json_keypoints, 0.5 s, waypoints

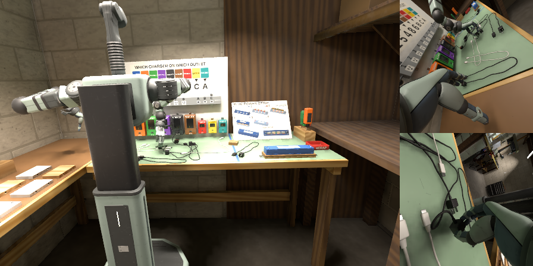R 315 -86 54, -9 24 -97, -94 -33 0, 21, tips 12 21 104, 19 55 106, 5 55 105, -9 37 47. L 333 382 174, 0 -1 -100, -43 90 -1, 81, tips 13 10 103, 18 -89 104, 3 -90 105, -11 -90 102. Base. Camera -905 -416 447, 97 6 -25, 4 -100 -5
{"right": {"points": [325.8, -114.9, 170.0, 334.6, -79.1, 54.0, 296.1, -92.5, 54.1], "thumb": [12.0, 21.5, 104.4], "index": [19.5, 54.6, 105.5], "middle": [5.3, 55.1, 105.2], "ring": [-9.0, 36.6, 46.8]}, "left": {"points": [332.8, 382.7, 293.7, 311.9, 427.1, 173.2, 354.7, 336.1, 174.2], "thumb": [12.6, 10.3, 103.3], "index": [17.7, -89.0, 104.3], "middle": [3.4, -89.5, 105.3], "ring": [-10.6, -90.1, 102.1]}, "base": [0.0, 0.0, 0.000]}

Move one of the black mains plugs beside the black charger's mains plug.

{"right": {"points": [310.1, -115.2, 143.4, 319.6, -83.0, 27.5, 294.0, -85.4, 27.6], "thumb": [13.6, 31.9, 102.2], "index": [18.9, 48.3, 103.9], "middle": [5.1, 50.0, 103.6], "ring": [-9.0, 36.7, 46.9]}, "left": {"points": [333.0, 382.7, 293.5, 311.9, 427.0, 173.0, 354.8, 336.0, 174.0]}, "base": [-0.1, 0.0, 0.000]}
